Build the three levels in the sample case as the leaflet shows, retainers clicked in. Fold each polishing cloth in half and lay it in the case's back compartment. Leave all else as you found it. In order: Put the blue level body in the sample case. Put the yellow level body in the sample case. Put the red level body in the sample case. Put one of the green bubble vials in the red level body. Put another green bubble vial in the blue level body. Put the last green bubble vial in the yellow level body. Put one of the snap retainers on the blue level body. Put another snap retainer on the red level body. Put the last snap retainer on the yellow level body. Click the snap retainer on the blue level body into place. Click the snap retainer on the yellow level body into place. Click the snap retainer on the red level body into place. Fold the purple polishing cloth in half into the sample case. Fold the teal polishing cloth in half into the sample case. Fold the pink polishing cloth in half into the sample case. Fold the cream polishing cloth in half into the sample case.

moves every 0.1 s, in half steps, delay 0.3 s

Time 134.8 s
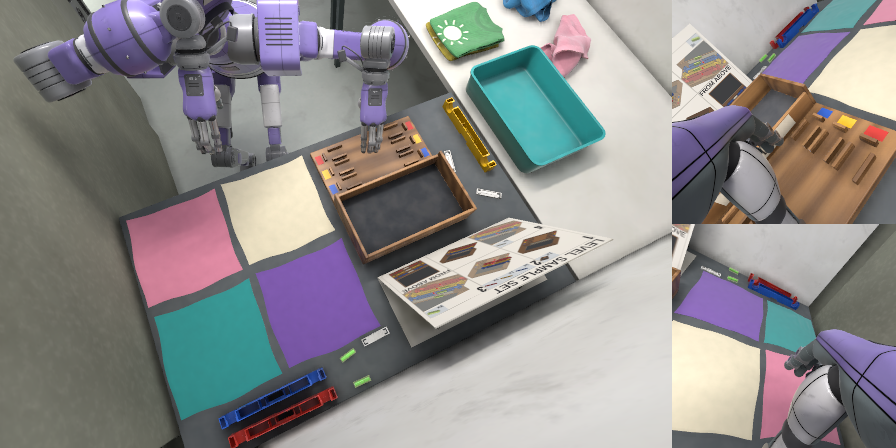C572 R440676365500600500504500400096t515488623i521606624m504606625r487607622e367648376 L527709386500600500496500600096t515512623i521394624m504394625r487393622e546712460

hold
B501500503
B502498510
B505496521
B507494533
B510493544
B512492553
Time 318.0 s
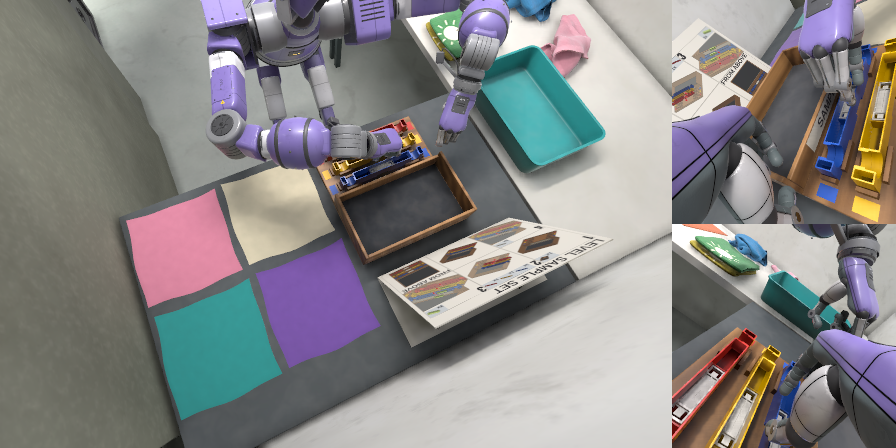C572 R541716375516598508589482543018t515524624i515569626m506544574r490540566e443691369 L579709383503600499529501596014t517474607i517433608m507456574r490460566e604675476

R500522515
R499522506
R500518500
R500510500
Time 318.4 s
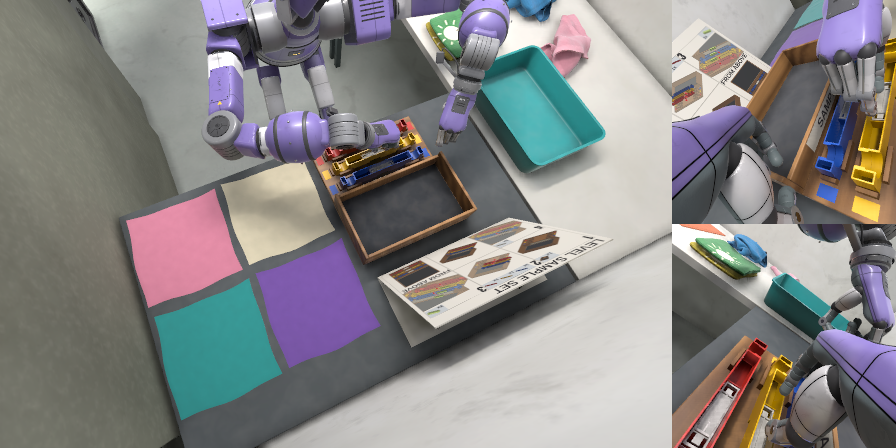C572 R541719381517598508589481541018t515524624i515569626m506544574r490540566e441692369 L579709383503600499529501596014t517474607i517433608m507456574r490460566e604675476

R500506500
R500502500
hold
hold
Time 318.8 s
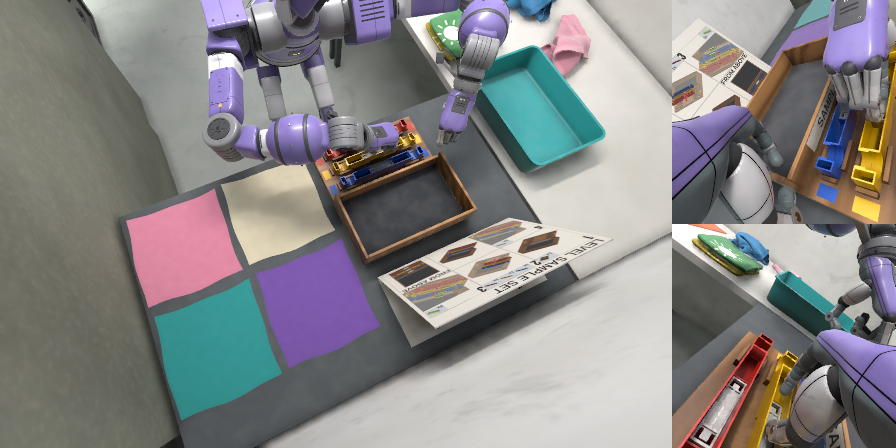C572 R541721381517598508589481541018t515524624i515569626m506544574r490540566e441694369 L579709383503600499529501596014t517474607i517433608m507456574r490460566e604675476

R500502500
R500506500
R500508500
R500510500
hold
hold
R502514501
R502516501
Rt501499501
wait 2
R502518501
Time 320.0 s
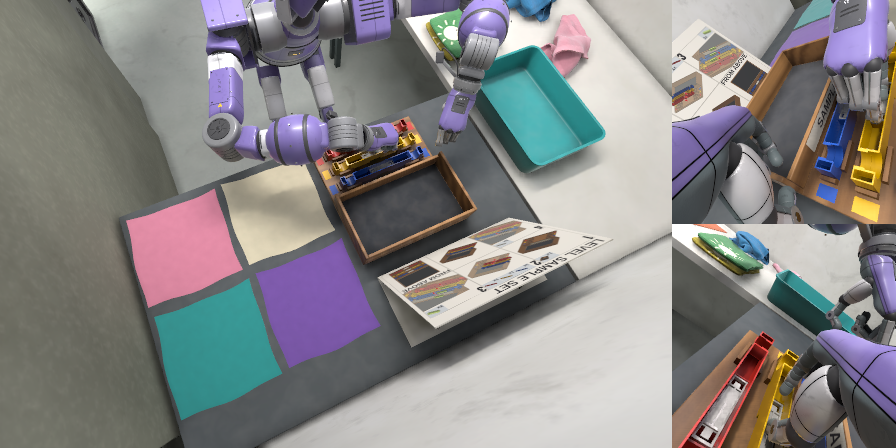C572 R541722381517598507589482541016t515525624i515569626m506544574r490540566e441694369 L579708383503600499529501596014t517474607i517433608m507456574r490460566e604675476

R502522501t501498501
Rt500497501
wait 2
R502524501
R502526501t500496502
R502526501
R502526501
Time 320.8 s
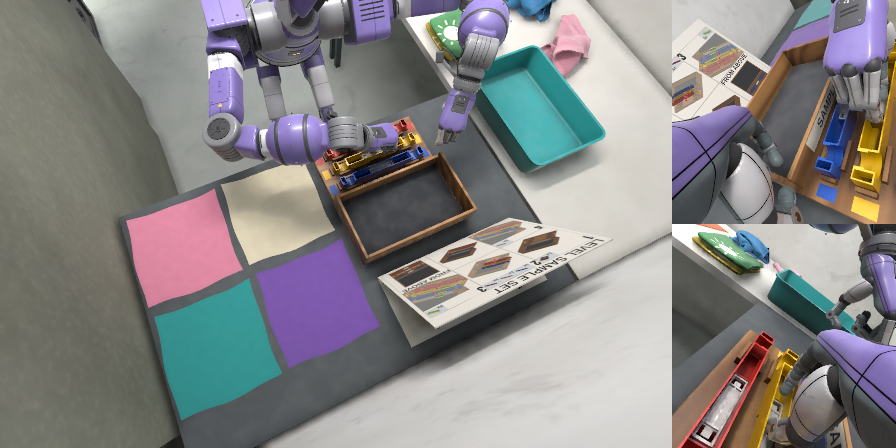C572 R541722380516598507589482541016t515526624i515569626m506544574r490540566e441694369 L579708383503600499529501596014t517474607i517433608m507456574r490460566e604675476

Rt500495501
hold
hold
R502528501t500494501
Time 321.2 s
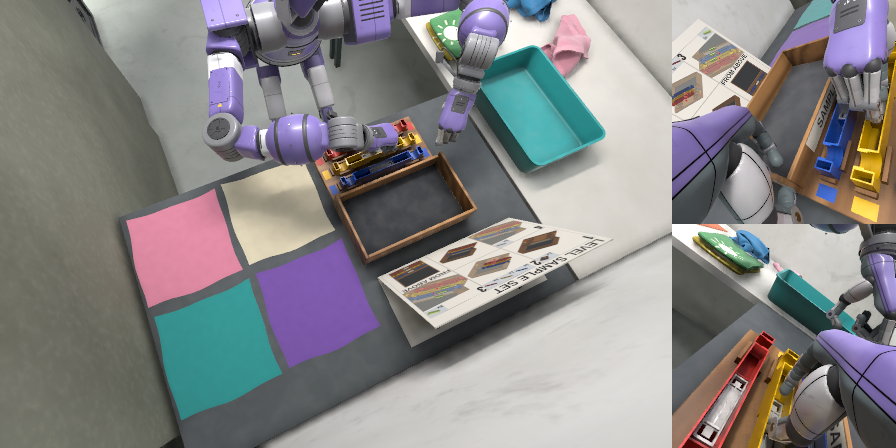C572 R541722381516598507589482541016t515526624i515569626m506544574r490540566e441694369 L579708383503600498529501596014t517474607i517433608m507456574r490460566e604675476

R502530501
hold
Rt500494501
Rt500493501
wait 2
R502524501t500492501
R502518501
R502508501e496502500
R502498501e496496500
R500486500e496492500
R498478499
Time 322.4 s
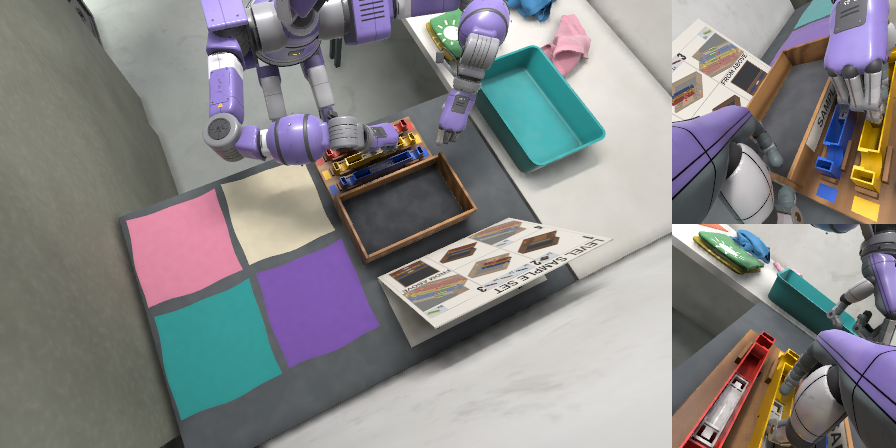C572 R541722381516598507589482541017t515525624i515569626m506544574r490540566e441694369 L579708383503600499528501596014t517474607i517433608m507456574r490460566e604675476

R500474500t500503500
R501480498t500505500
R500488500t500506500
hold
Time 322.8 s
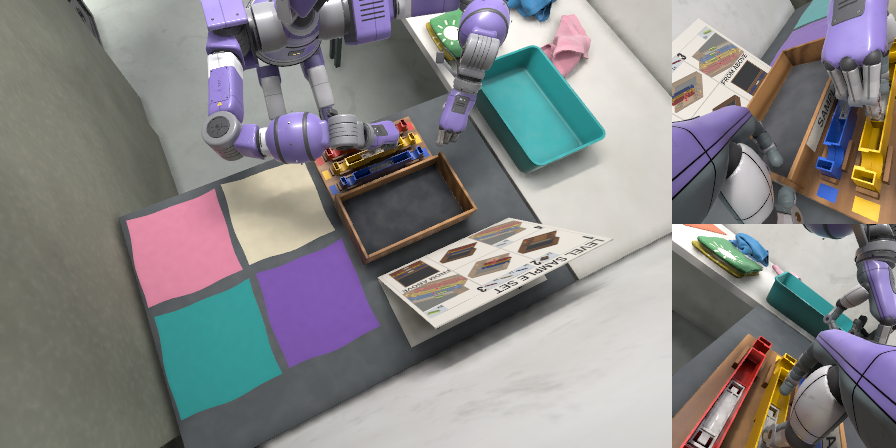C572 R541718381517598508589482541023t515519625i515569626m506544574r490540566e441692369 L579708383503600499529501596014t517474607i517433608m507456574r490460566e604675476

R500500500
hold
hold
R497498507
R494496515
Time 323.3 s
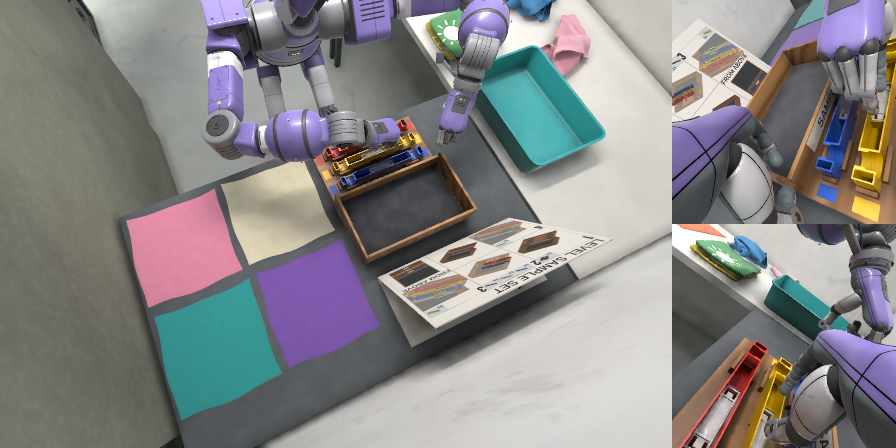C572 R541717381517598508589481541017t515524625i515569626m506544574r490540566e441691369 L579708383503600499529501596014t517474607i517433608m507456574r490460566e604675476

R491494522
R486496527
R481498533
R480502537
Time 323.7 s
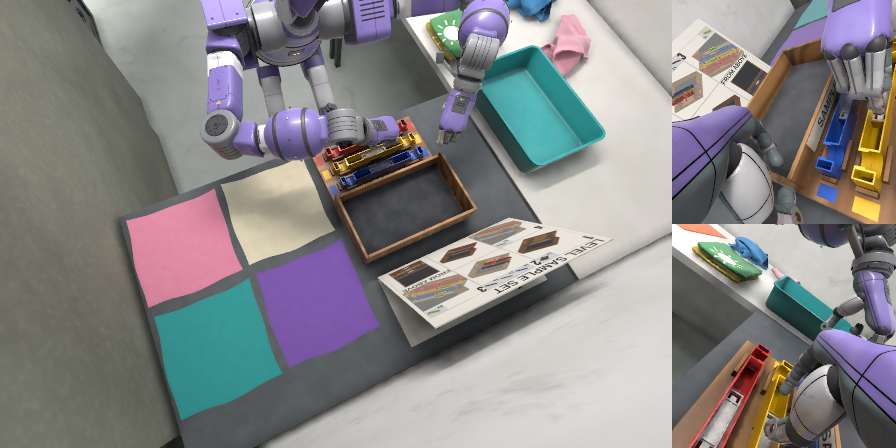C572 R540716383517598508589481541017t515524625i515569626m506544574r490540566e440691369 L579708383503600499529501596014t517474607i517433608m507456574r490460566e604675476

R484510532e483496499
R489520526
R494524515
R498524506
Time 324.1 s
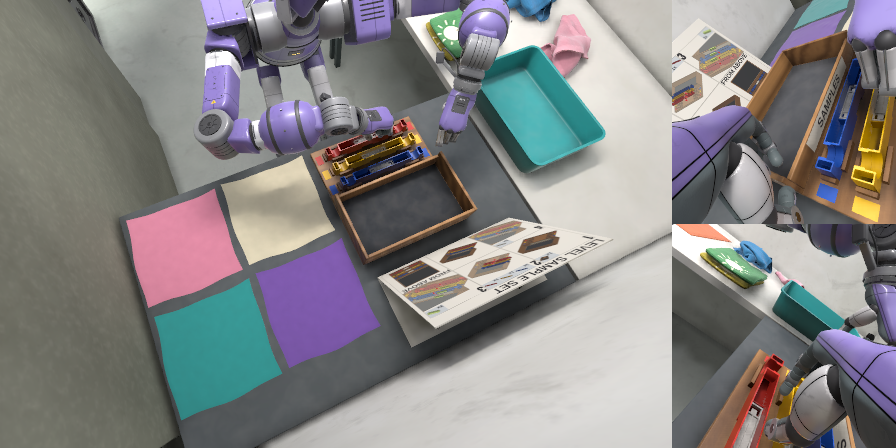C572 R536716390517598508589481541017t515524625i515569626m506544574r490540566e436690368 L579709383503600499529501596014t517474607i517433608m507456574r490460566e604675476

R500518500
R501512498
hold
hold
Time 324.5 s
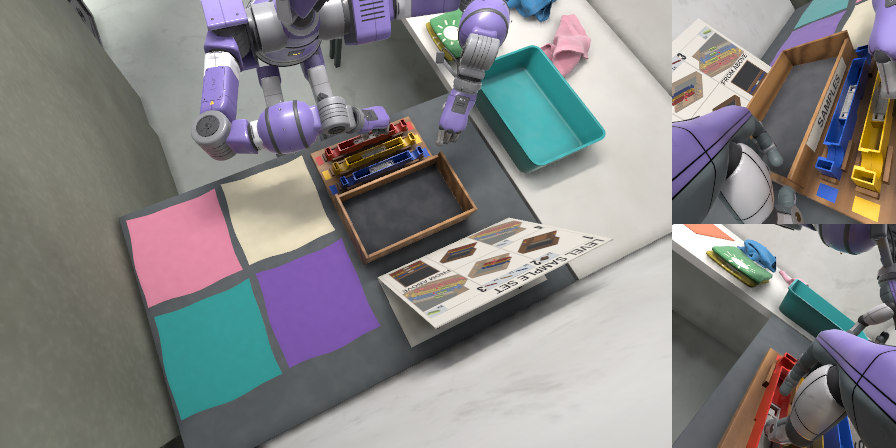C572 R535721392517598508589481541017t515524625i515569626m506544574r490540566e435692368 L579708383503600499528501596014t517474607i517433608m507456574r490460566e604675476

R500504500t500499499
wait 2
R500504500
R500506500
R500510500
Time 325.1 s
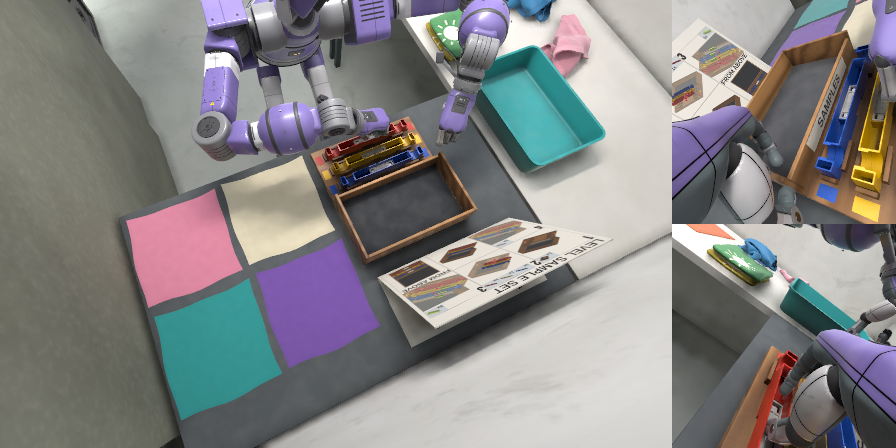C572 R535722392517598508589482541017t515525624i515569626m506544574r490540566e435692368 L579709383503600499529501596014t517474607i517433608m507456574r490460566e604675476

R500512500
R500514500t499499501
R500518500t499498501
R502520501
R502522501t499497502
R502526501
R502528501t500496502
hold
Rt500494502
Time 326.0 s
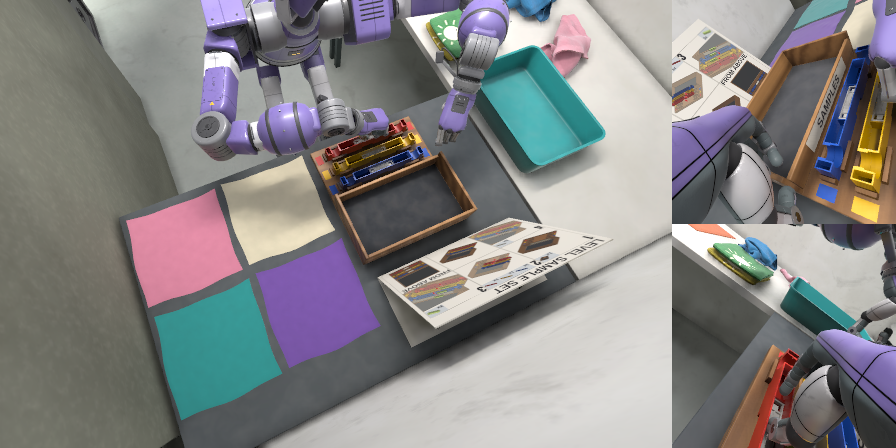C572 R535722392517598507589482541015t515526624i515569626m506544574r490540566e435693368 L579708383503600499529501596014t517474607i517433608m507456574r490460566e604675476

hold
Rt500493502
hold
R503522499t500492501
R503518499
R502508501t500491501
R502496501
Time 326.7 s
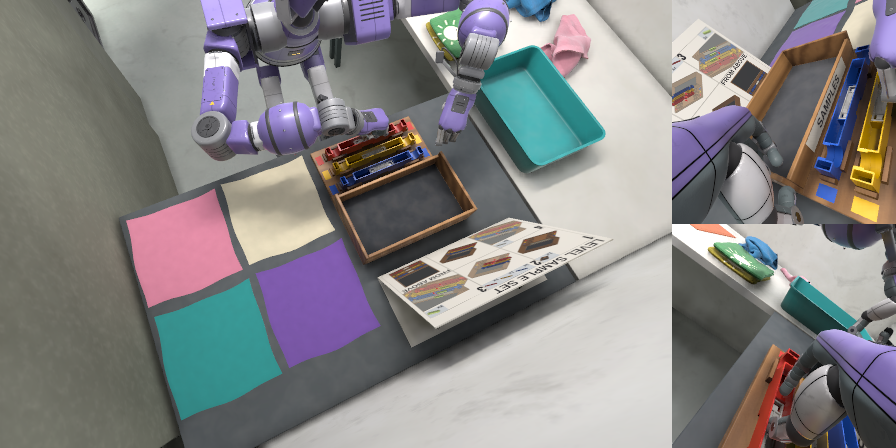C572 R535722392516598507589482541015t515527625i515569626m506544574r490540566e435693368 L579708383503600499529501596014t517474607i517433608m507456574r490460566e604675476

R500484500
R500474500
R500472500t500503499e496482500
R500476500t500505499
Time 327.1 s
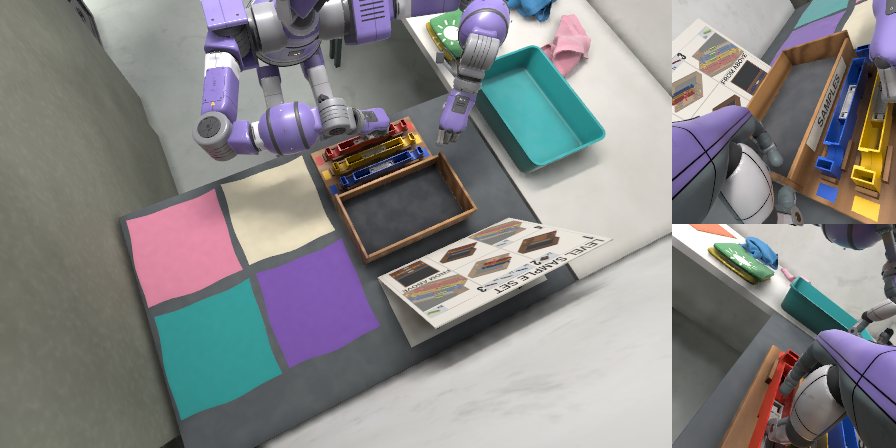C572 R535721392516598508589482542019t515523625i515569626m506544574r490540566e435693368 L579709383503600499528501596014t517474607i517433608m507456574r490460566e604675476

R501486498t500505499
R500494500
Rt500502500
hold
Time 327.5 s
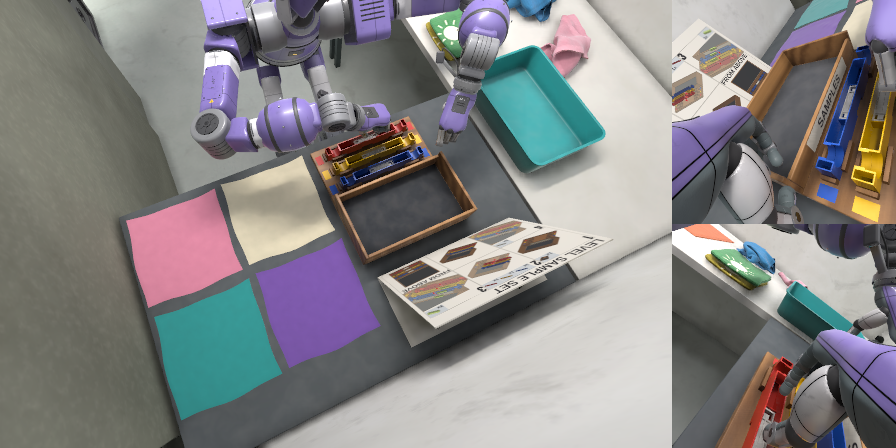C572 R535716392517598508589481541020t515522625i515569626m506544574r490540566e435689368 L579708383503600499529501596014t517474607i517433608m507456574r490460566e604675476

R498500499500502500500t500498500i500503500
R485494494499506502500t500493500i500507500
R470486485498510504500
R448482473497516507500
R433482463498524510500
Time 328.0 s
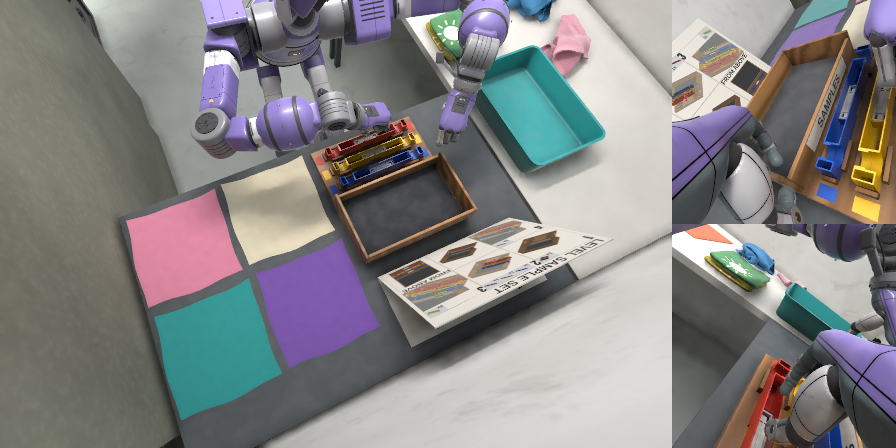C572 R535716392517598508589481541018t515524625i515570626m506544574r490540566e435689368 L579709383503600499529501596014t517474607i517433608m507456574r490460566e604675476

R427486451499532508500e421478512
R424494443501536509500e421480516
R426500440501538507500e421484521
R424500439501538507500
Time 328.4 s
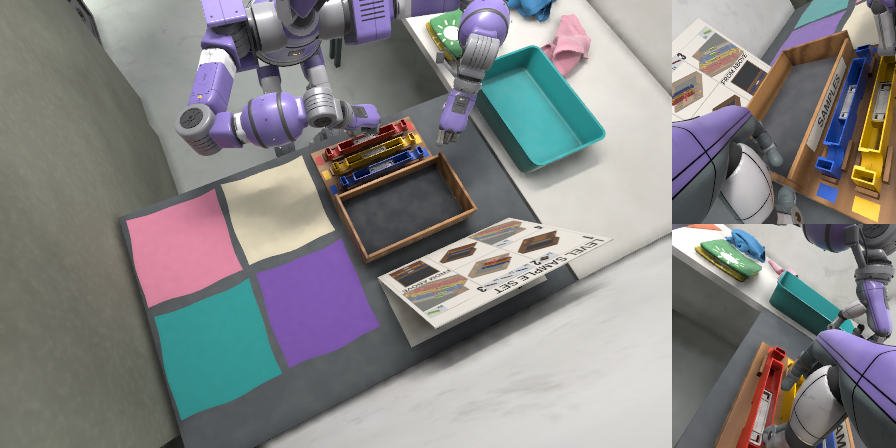C572 R525712387513599505594486531028t515517625i515576626m506544574r490540566e426686369 L579709383503600499529501596014t517474607i517433608m507456574r490460566e604675476

R424500439499538508500
R426500440501538509500
R426500440501538509500
R424500439501538509500
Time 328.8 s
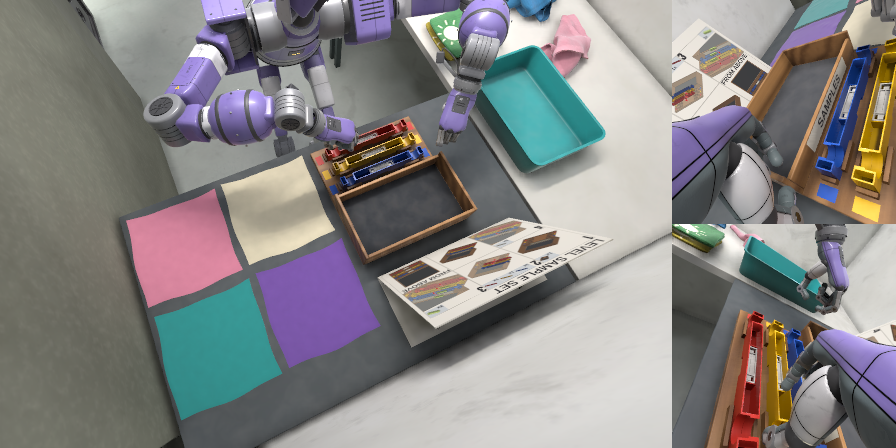C572 R507712373509600502600491501028t515517625i515576626m506544574r490540566e406682375 L579708383503600499529501596014t517474607i517433608m507456574r490460566e604675476

R424500439499540508500e448490530
R425500442499538506500
R420502442500538504500
R417504440500538504500
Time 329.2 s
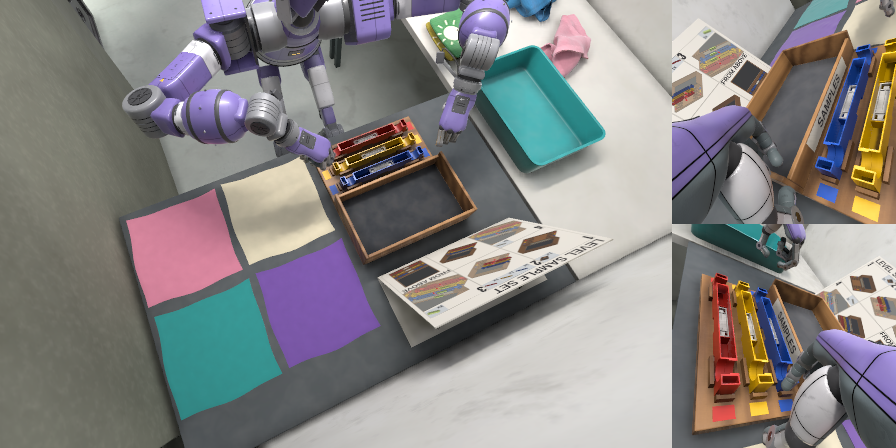C572 R491712361503600501596497474028t515517625i515576626m506544574r490540566e394682380 L579709383503600499529501596014t517474607i517433608m507456574r490460566e604675476

R410506440499540502500
R410506442499540502500
R407508443499540502500e458504536
R408508441500540500500
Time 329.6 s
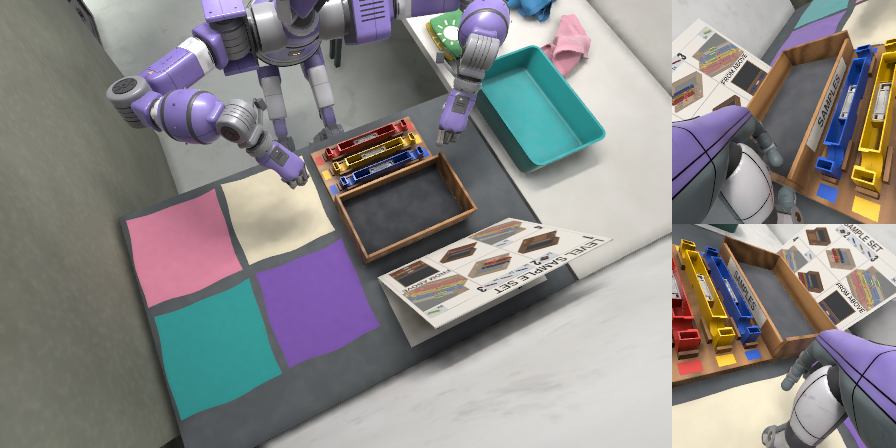C572 R477712350501600500587500451028t515517625i515576626m506544574r490540566e387682385 L579708383503600499529501596014t517474607i517433608m507456574r490460566e604675476

R413508443500538500500
R420512448499534502500
R440526463499526502500
R460538476500518500500
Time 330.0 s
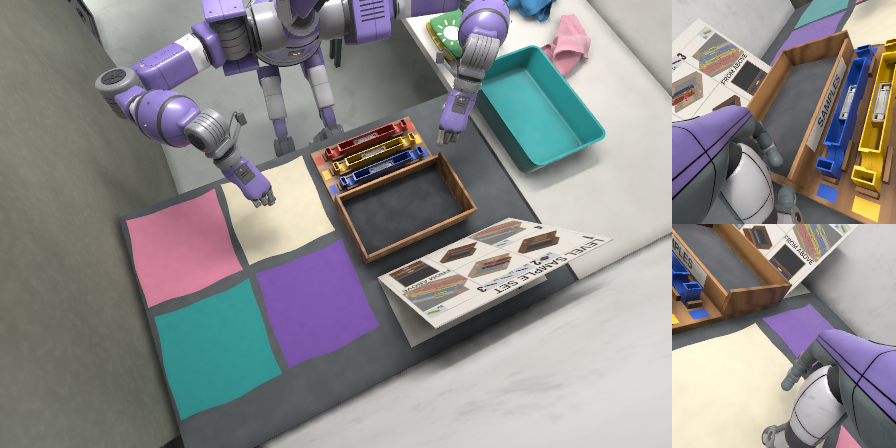C572 R456714336501600500567500426028t515517625i515576626m506544574r490540566e378684394 L579708383503600499529501596014t517474607i517433608m507456574r490460566e604675476

R483538488
R495528496
R500514500
hold
